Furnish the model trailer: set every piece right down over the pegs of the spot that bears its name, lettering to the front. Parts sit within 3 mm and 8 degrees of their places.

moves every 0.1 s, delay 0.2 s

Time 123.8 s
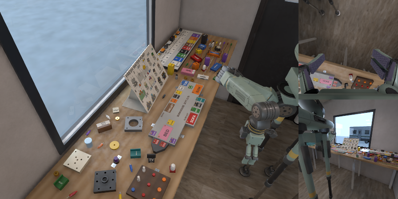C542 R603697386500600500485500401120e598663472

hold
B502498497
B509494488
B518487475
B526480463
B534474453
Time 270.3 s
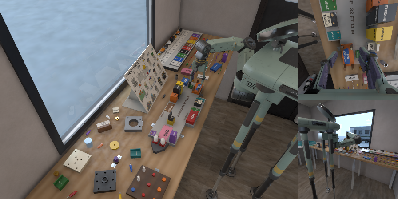C542 R580718537500600499416500554062e659676571

R538504554501503499500e545497472
R538504554e537501475
R537504553501502500500e529504479
R537504553501503500500e523497479
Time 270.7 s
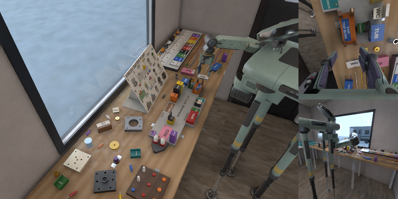C542 R596720561500600499418500558062e683676560

R537504552501503499500e517496483
R537503553501502499500
R537505554501502500500
R537506553500502500500
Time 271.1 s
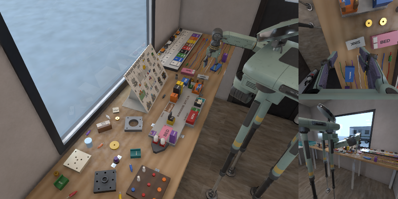C542 R612721584500600499420500560062e694676551

R535508551501502499473
R533513549501502499500
R530517545
R520520530501500500504
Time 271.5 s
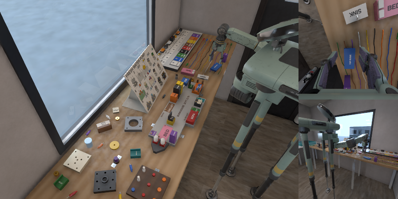C542 R627724606500600499422500563060e696681550

R509521515
R502514506
hold
hold
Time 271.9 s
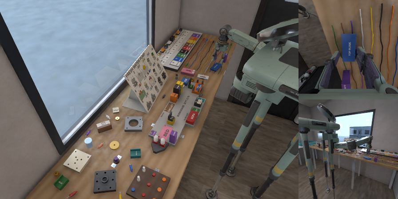C542 R635732617499600499422500563053e696685552

hold
hold
hold
R500514500
R500527501
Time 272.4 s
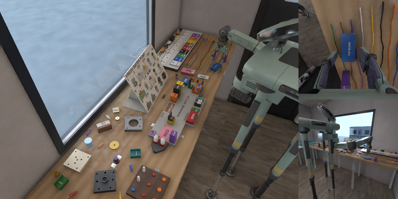C542 R635732618499600500422500563061e696686552

R500532501500501500500
R499527500
R499515499
R500505500
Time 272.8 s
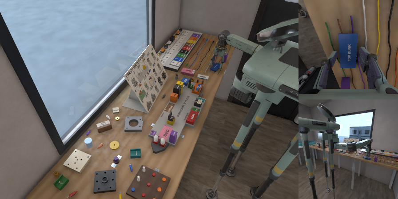C542 R635743618500600500423500564061e697691553

hold
R500500500500500500482
hold
hold
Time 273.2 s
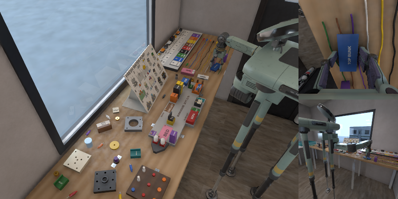C542 R635746618500600500423500564061e697692553

hold
hold
hold
hold
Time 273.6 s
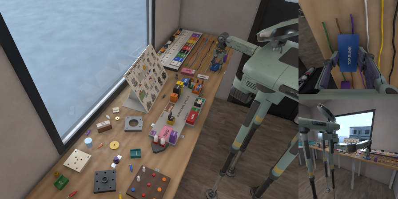C542 R635746618500600500423500564052e697692553

hold
R500486500
R500471500
R498461497500501500500
R494458492500505500500
